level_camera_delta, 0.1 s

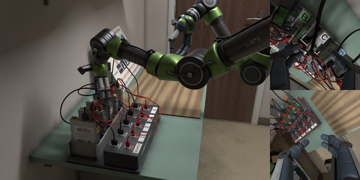R 164 380 1172, -33 92 -19, 70 38 60, 31, tips 0 -25 145, 12 24 147, -12 24 147. L -141 510 1033, -1 100 -10, -38 8 92, 78, tips 0 52 143, 12 -47 146, -12 -40 147. Base. Camera 690, -1 43 90, 100 2 0

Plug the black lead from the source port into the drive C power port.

R499500500500500500499t500500500i500500500m500500500 L500500500500500500512t500512497i500502501m500497500 B500500500
